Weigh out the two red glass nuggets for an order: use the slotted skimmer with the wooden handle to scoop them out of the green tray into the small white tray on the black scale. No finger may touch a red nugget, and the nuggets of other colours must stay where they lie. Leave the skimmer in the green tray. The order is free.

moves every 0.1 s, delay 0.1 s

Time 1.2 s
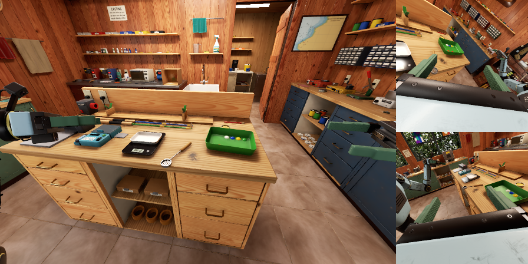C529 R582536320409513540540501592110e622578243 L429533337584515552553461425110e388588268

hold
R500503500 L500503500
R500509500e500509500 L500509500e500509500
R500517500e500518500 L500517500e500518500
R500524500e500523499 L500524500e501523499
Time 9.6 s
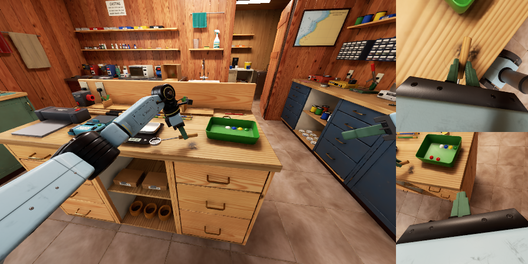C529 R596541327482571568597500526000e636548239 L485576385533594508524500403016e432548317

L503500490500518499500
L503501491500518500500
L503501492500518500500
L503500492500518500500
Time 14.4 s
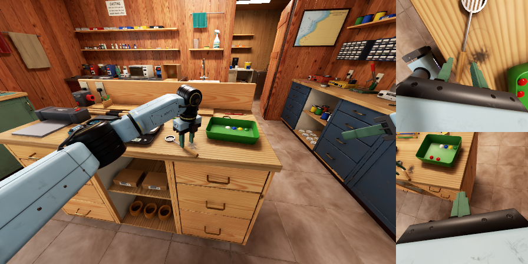C529 R596541327482571568597500526000e636548239 L486578374487598513571500570041e438541319

L498504503512501511500
L498503502509500509500
L499502501505500506500
L500501500
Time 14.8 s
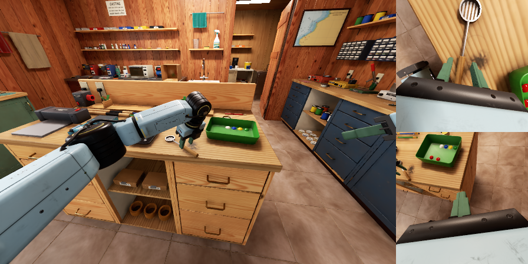C529 R596541327482571568597500526000e636548239 L485579375471591529572500570041e439542319

hold
hold
hold
L500500500500500500503
L500502500500499500500
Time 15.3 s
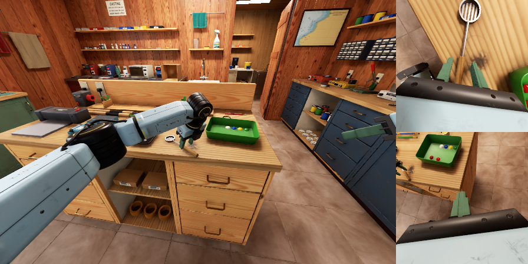C529 R596541327482571568597500526000e636548239 L485579375471591529572501570041e438542319

L500505500500498500500
L500506500500498500500
L499506500500498500491
L499506500
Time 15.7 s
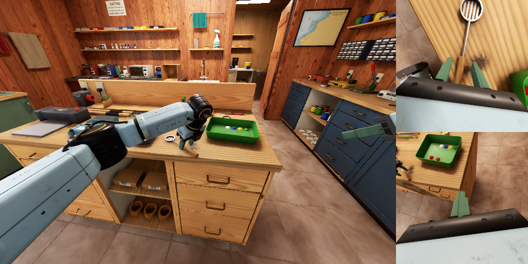C529 R596541327482571568597500526000e636548239 L485581375471591528570501571044e439543319

L500506500500499500500
L500506500
L500506500
L500505500
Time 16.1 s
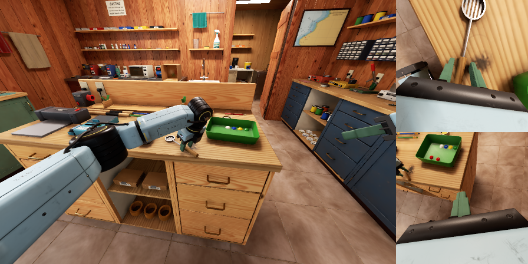C529 R596541327482571568597500526000e636548239 L484584376470591528569500573035e439544318

L500505500
L500506500
L500500500
hold
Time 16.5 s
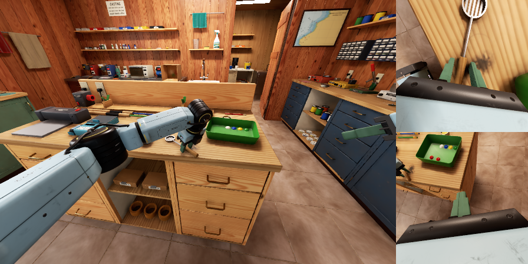C529 R596541327482571568597500526000e636548239 L485585376470591528569500573035e439545319

hold
hold
hold
hold
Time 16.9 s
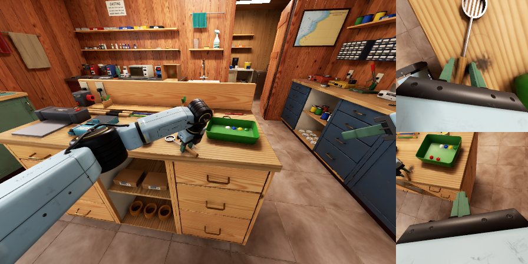C529 R596541327482571568597500526000e636548239 L484585376470591528569500573035e439545318

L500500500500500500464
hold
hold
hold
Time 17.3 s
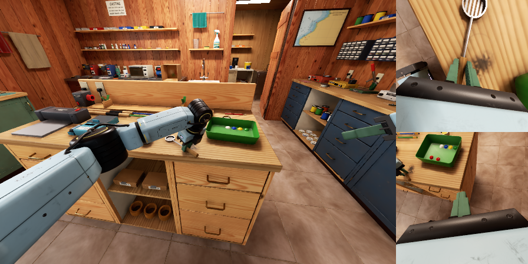C529 R596541327482571568597500526000e636548239 L485585376470591528569500573016e439545318

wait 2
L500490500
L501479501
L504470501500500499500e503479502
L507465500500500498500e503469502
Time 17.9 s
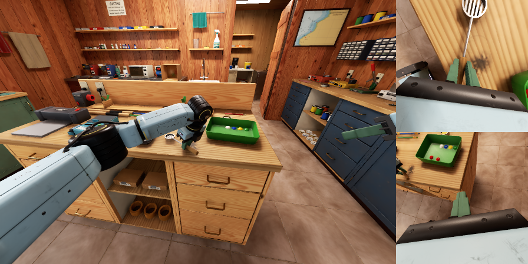C529 R596541327482571568597500526000e636548239 L485579376471591528569500572018e440540319

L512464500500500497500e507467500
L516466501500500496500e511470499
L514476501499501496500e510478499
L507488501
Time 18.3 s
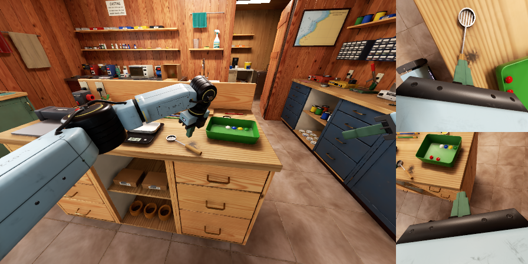C529 R596541327482571568597500526000e636548239 L489565376474592528569498573000e442529319

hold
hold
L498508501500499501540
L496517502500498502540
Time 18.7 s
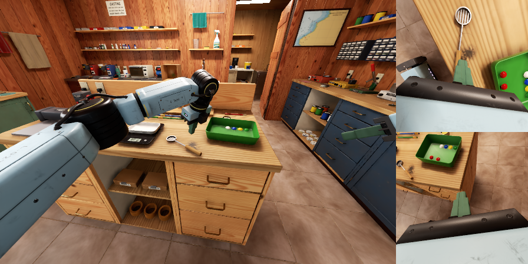C529 R596541327482571568597500526000e636548239 L491563376476593527569497572000e444527319

L494527503501497503540
L494532504501496504529
L495530503500497503500
L497522501500498502500
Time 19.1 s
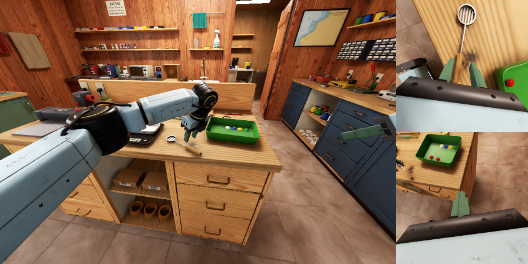C529 R596541327482571568597500526000e636548239 L489574377471592527566499575043e444532319

L498512500
L500504500
hold
hold
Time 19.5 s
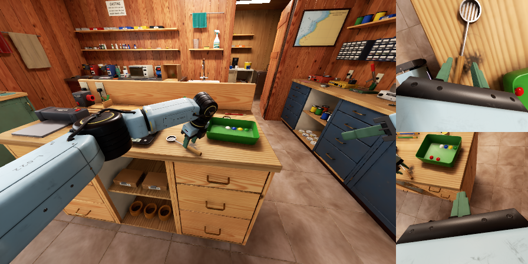C529 R596541327482571568597500526000e636548239 L488580378469591526565500576043e445535319

hold
L499501500
L499504500
L499506500500499500500
L500506500
